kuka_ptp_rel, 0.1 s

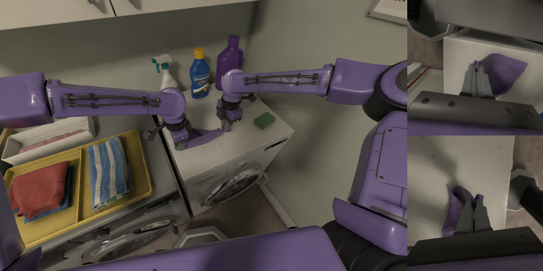R joints 128 33 49 99 -37 -82 -39, 512 -159 101, 1 1 -100, -92 -38 -1, 9. L joints 128 18 56 104 -35 -77 16, 445 32 101, 1 0 -100, 96 29 0, 5. Torso joints 706. Base. Head -8 52. Camera 125 -10 565, 61 -9 -79, -14 -99 0

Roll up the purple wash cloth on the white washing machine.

R: PTP_REL {A1 2.34, A2 0.99, A3 -0.25, A4 1.07, A5 1.91, A6 -2.01, A7 1.17}
R: GRIP(8.4)
L: PTP_REL {A1 1.57, A2 -0.13, A3 0.98, A4 0.18, A5 2.09, A6 -1.44, A7 0.81}
L: GRIP(2.4)
